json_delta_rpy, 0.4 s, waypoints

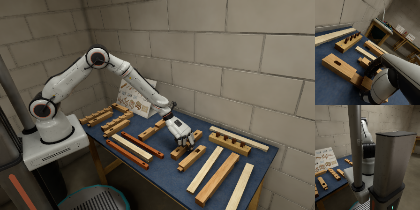R 659 -315 38, 4 1 -100, 24 -97 0, 52, tips 21 30 176, 33 103 178, 9 103 178, -14 57 91, -30 56 84. Base. Camera 96 -1011 804, 45 76 -47, 83 -55 -10

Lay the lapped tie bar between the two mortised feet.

{"arm": {"position": {"x": -0.5, "y": -0.3, "z": 16.9}, "grip": 0.41, "thumb": {"thumb_x": 1.0, "thumb_y": -2.0, "thumb_z": 0.0}, "index": {"index_x": 0.0, "index_y": 2.0, "index_z": 0.0}, "middle": {"middle_x": 0.0, "middle_y": 2.0, "middle_z": 0.0}, "ring": {"ring_x": 0.0, "ring_y": 0.0, "ring_z": 2.1}, "little": {"little_x": 0.0, "little_y": 0.0, "little_z": 1.5}}}
